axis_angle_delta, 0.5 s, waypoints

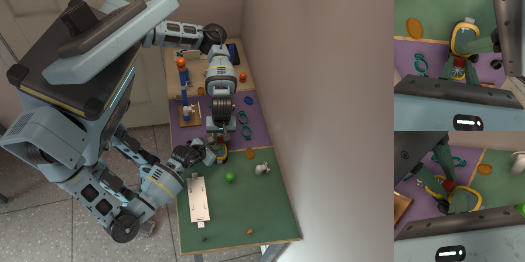R 442 93 50, 47 68 -56, 83 -56 1, 0. L 437 123 74, 0 0 -100, -96 -28 0, 27. Base. Camera 577 -541 1122, -19 53 -83, 96 29 -3

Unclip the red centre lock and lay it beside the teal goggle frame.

right position: -0.1 -0.4 -2.4; rotation: -0.79 0.60 -0.10 3.7
left position: 5.4 2.9 1.2; rotation: 0.00 0.00 -1.00 26.1; gripper: 1.7
base: 0.0 0.0 0.0
